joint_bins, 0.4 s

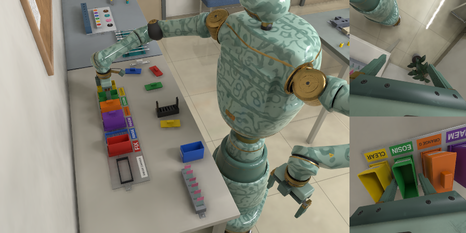R joints 66 57 -70 64 106 -93 48, 513 -489 65, 1 0 -100, 26 97 1, 56. L joints 48 104 -58 137 111 -85 61, 270 410 178, 1 -1 -100, 0 100 -1, 110. Torso joints 367. Base. Camera 823 631 1039, -37 -60 -71, -85 53 0

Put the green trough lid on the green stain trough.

139 139 130 148 140 107 145 131 128 128 128 128 128 128 128 255 128 128 128 128
